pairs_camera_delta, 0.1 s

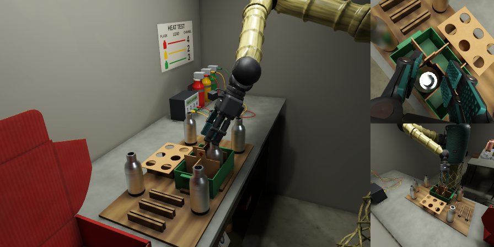R 86 38 855, -44 85 28, -13 -36 92, 42. Camera 555, -6 -92 -39

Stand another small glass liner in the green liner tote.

position x=+6 y=-20 z=+4 rotation rx=+0.0 ry=+0.5 rz=+0.2 grip=+5
